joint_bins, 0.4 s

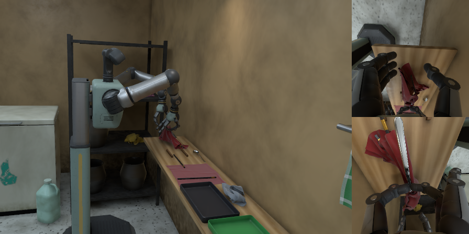R joints 118 8 -119 98 -48 27 1, 493 55 110, -6 20 -98, -100 -7 4, 0, tips 0 -10 128, 23 89 140, 0 7 130, -23 94 137. L joints 120 54 -120 114 -72 17 -32, 485 267 112, 1 -13 -99, 100 -2 1, 59, tips 0 39 145, 23 -38 147, 0 -38 147, -23 -38 146. Torso joints 708. Base. Camera -91 -1903 691, 29 93 -23, 96 -29 6

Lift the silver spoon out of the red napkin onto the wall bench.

131 150 141 143 137 121 134 0 128 128 128 128 128 128 128 128 128 128 128 128 133 147 128 123 125 138 107 121 128 128 128 128 128 128 128 128 128 128 128 128 128 128 128 128
